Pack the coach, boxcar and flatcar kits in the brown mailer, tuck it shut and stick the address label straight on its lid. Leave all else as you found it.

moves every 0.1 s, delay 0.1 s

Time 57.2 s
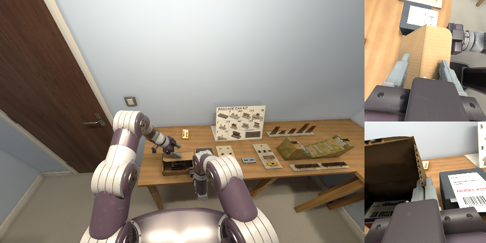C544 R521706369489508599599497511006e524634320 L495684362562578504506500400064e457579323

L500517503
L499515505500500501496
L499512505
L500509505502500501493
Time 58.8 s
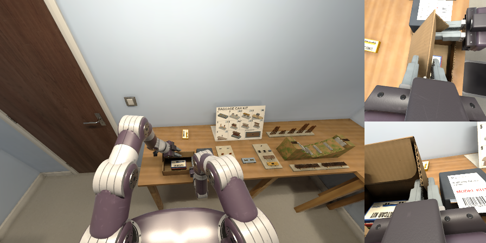C544 R521706369489509599599497511020e524633320 L495693367561576521505523403028e457585325

hold
L501501498
hold
R500499497
R501498488
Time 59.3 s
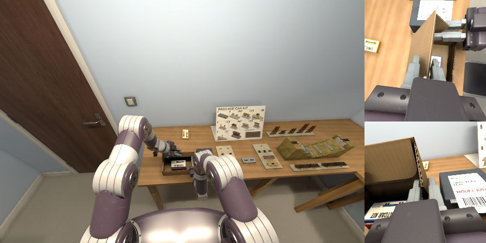C544 R522706369489509599599497511018e524633320 L495693367561576522506523403025e457585325

R503497478 L501501498501500500500
R504497467 L501502496503500500500
R506497461500500499500 L501503494506500501500
R508497470501500495500 L501506491510500501500
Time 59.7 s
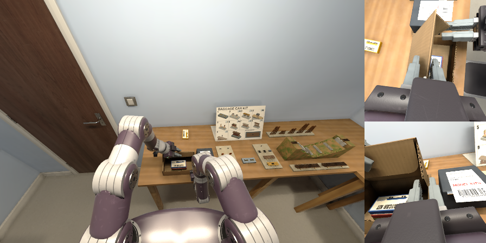C544 R523705358489509599599496511018e521634315 L495693366561575525506527404025e458585324

R510498484501499491500e509500491 L502509488513500501500
R513499490501498487500e519499494 L502512486516500501500e505513500
R516499490502498484500e522500496 L502513486517500501500e506518503
R514501493502498482500e520499496 L501515488518500501500
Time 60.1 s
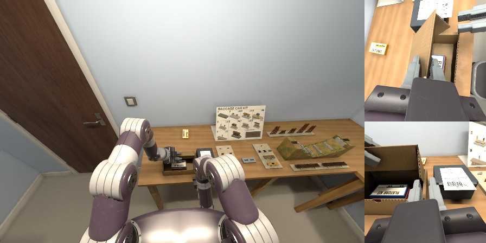C544 R527704352489510599598484513018e525634314 L496696363560570538505544410025e459588324

R511503496501498482500 L501517488518500501500
R509503499501498482500 L500517489518500501500
R509502500501498482514e515497493 L500516491517500501500
R509503499501499482500 L500514492515499501500
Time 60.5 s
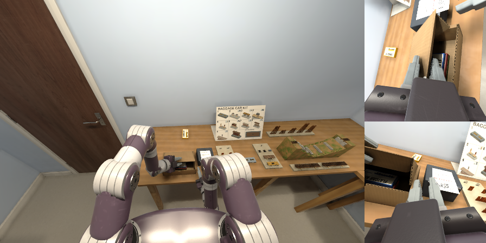C544 R531704350489511599589458515018e533633313 L496702358559558556504567426025e461599325

R509503498501498482500e513498492 L500511493511499501500
R509503498501498482500 L500507496500500500500
R509503499501498482500 L500502498489500499506
R508503499501498483500 L500499498483500499500
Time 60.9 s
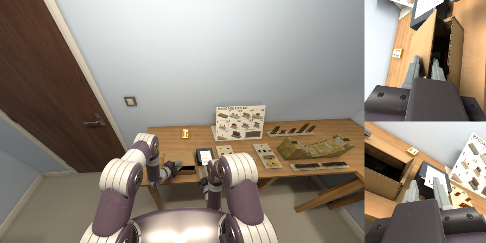C544 R535706350489513599574435517032e539633310 L496707356558551563504576435025e463609325

R508503500501498482500 L501499497481500499514
R509503499501499482500 L501499496481500499500
R509503499501499482500 L500499495481500499513
R509503499501498482500 L500499493482500499500
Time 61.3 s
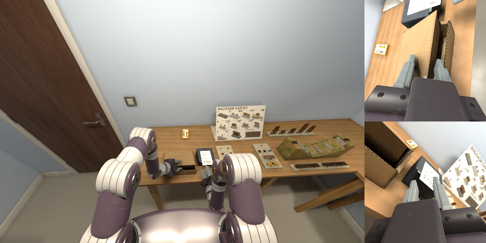C544 R539708350490515598553417517032e544634310 L496707355559565548505557418042e461600325

R509503499501498482500 L500499492484501499511
R509502498501498483500 L500502492489501500500
R508502498501498482500 L500505492494500500500
R508503499501498482500 L501511492
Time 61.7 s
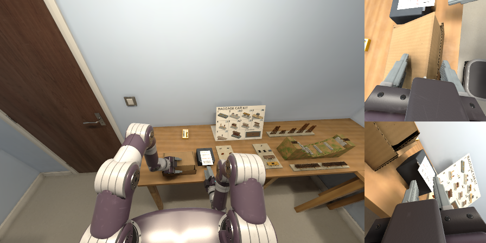C544 R543710349492516598528406518032e549634309 L496707352560573532505537407067e460596325

R508503499501499483500 L500515494
R507502499500499487500 L500515495
R505501499500499491500 L500513497
R502500499500500495500 L500511498
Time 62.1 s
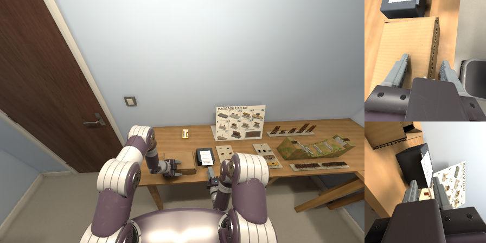C544 R547711349493517598503402518032e553635309 L496713350560574531506535406067e460601327

R500499499500500498500 L500509498
L500504499
R500499499
hold
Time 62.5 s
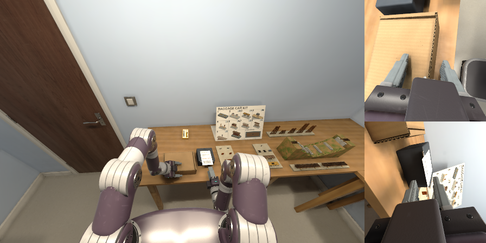C544 R547711349494518598498402518032e553635309 L496716350560573531506535407067e460604327

hold
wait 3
R499500500
hold
hold
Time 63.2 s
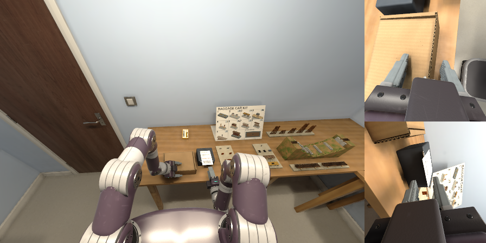C544 R547711350494518598499402518032e553635309 L496716350560573532506536407067e460604327

hold
R499500509 L500490499498500500500
R499500517 L500478500497500500500
R499500512 L500471510494500499500
L499471520490500499500
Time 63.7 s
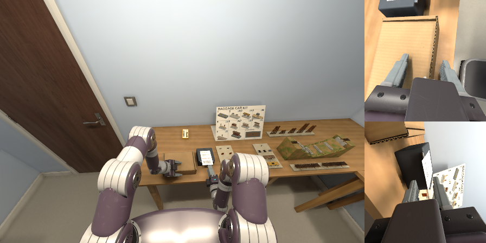C544 R547712353494517598499402517032e552635310 L496712350560574530506534406066e460600326

L498478530488501499500
R500499500 L498484537487501499460
R499499508 L497487539487500499460
R498499515 L497488537487500500460
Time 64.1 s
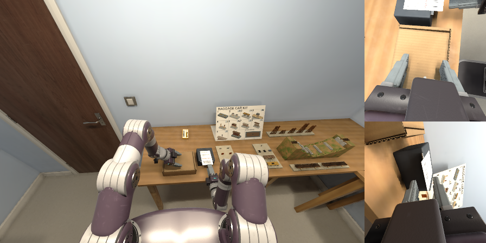C544 R547712355494518598499402518032e552635311 L495702362562577517505517402052e458593328

R498499515 L497491529489500500474
R499499510 L498493518493499500500
R500499504 L499495508497499500500
hold
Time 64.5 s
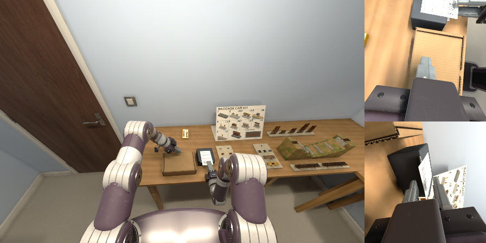C544 R547712360494518598499402518032e551634311 L495699375562579504506501400000e456598330

hold
R499499499501500500468
hold
R500499499500500500500
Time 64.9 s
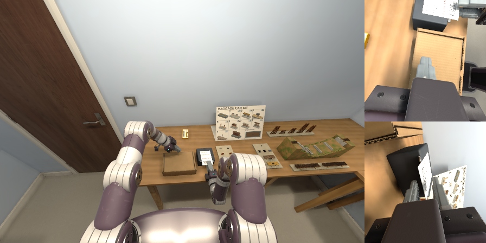C544 R546712361494517598499401517001e550634312 L494698376562579504506501400000e456598331

R500500499
R500501499
hold
hold
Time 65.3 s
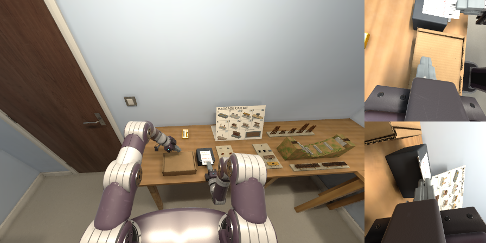C544 R547711361494516598499401516000e551634312 L494698376562579504506501400000e456598331

R500492495
R499483491498500500500
R490475487
R478473489
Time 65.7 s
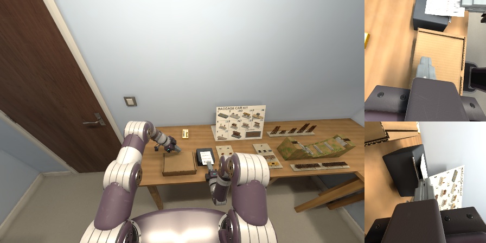C544 R546707358494518598499402518000e550630311 L494698376562579504506501400000e456598330

R465480495500500500500
R454488500
R449495502499500500500
R449499501
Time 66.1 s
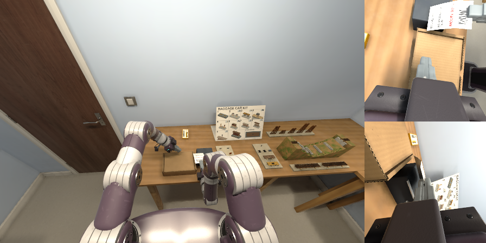C544 R527700358494519598499402519000e527621310 L495698376562579504506501400000e456598330

R450500500499501500500 L500499499
R451501499
R454503499498500500500
R458507498498500500500
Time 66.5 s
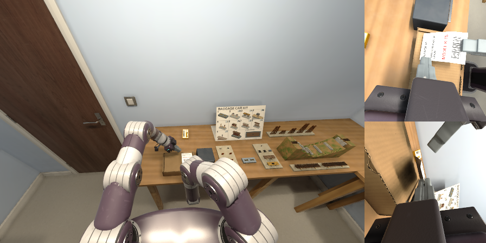C544 R506701358495521598499402521000e508620302 L495698376562579504506501400000e456598331

R470513496
R482519494
R492518494
R498513495
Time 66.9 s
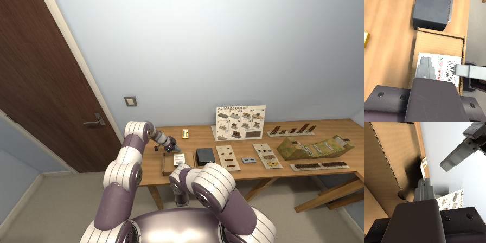C544 R497707357495521598499402521000e501625298 L495698376562579504506501400000e457598331

R500507497
R501502498
hold
hold
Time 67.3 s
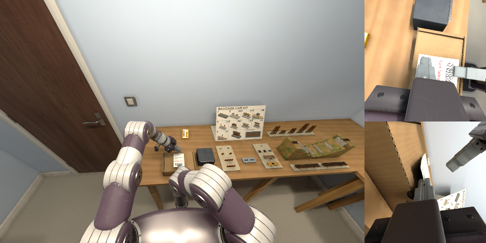C544 R497710356495522598499402521000e501629297 L495698376562579504506501400000e456598331

hold
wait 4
R501497499 L503511496499499500500
L505522494
R501498499501500500500 L504525495500499500500
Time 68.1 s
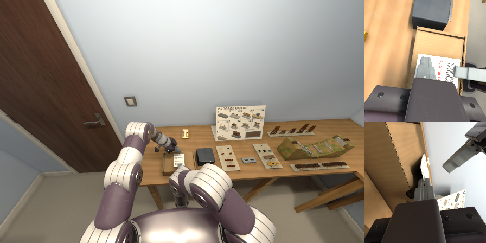C544 R497709356495522597499402522000e501628297 L496703375562578504507499400000e457602331

R500498499501500500514 L502524497
R500497499500500500509 L500519499
R500495499500500500508 L500513499
R501495499 L500508499
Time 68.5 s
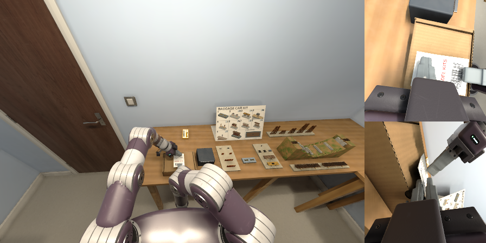C544 R497709356495521598499402521008e501628297 L496711375562578504507500400000e457608332

R501497498 L500504499
R501498494
R503497490
R511494486
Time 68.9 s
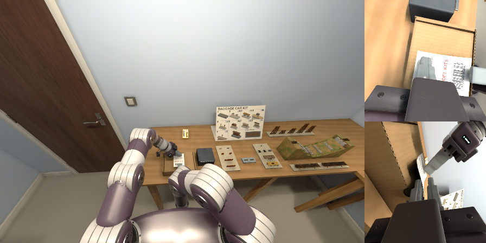C544 R497708355495521598499402521013e500627297 L496712375562578505507500400000e457610333

R522491483
R536487486
R548485492
R554483496 L501504499
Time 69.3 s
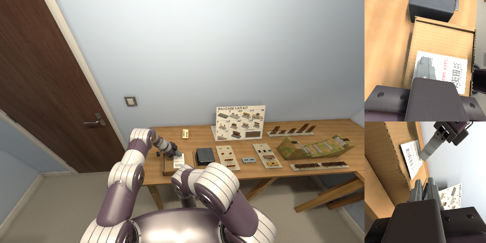C544 R509703349494521598499402521013e503624297 L496712375562578505507500400000e457610333

R553484496501501500540 L501503498
R543487496501501500540 L501497495
R532490497501500500539 L501492490
R517493497 L502492480
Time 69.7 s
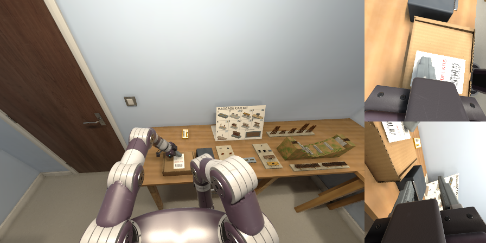C544 R529697346495522597499402522057e524619306 L496711373562579504507500400000e457607332

L502497472
R500498498 L500504478
L500508490
L500507498
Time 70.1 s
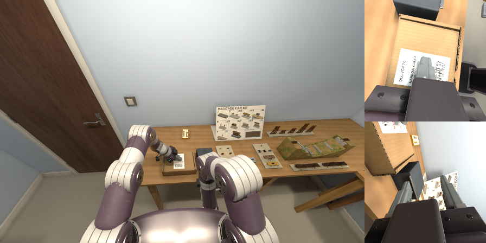C544 R531696346495521598499402521060e526619308 L496712365562579505508500400000e458605332

L500504500
L500504499500500501500
hold
hold
